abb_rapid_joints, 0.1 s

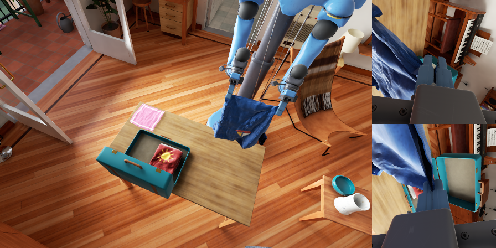R joints -12 20 133 -7 -106 -84, 573 -138 503, 73 4 -69, 69 0 73, 3. L joints -13 20 133 -7 -106 96, 573 134 504, 73 -4 -68, 68 -1 73, 8. Torso joints 836. Base. Camera 1307 -118 1310, -50 -17 -85, -39 92 4
T_ROB_R: MoveAbsJ [-11.9,19.8,132.9,-6.8,-106.2,-83.7], vmax, fine, tool0;
T_ROB_R: g_MoveTo 3.2;
T_ROB_L: MoveAbsJ [-12.6,19.7,132.8,-7.4,-105.6,96.3], vmax, fine, tool0;
T_ROB_L: g_MoveTo 7.5;
Set_torso [836.4];
Set_base [0.0,0.0,0.0];

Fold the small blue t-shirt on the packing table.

T_ROB_R: MoveAbsJ [-12.5,16.1,134.7,-7.1,-105.6,-83.1], vmax, fine, tool0;
T_ROB_R: g_MoveTo 5.8;
T_ROB_L: MoveAbsJ [-13.0,15.9,134.9,-7.5,-105.1,96.8], vmax, fine, tool0;
T_ROB_L: g_MoveTo 6.0;
Set_base [0.1,0.0,0.0];
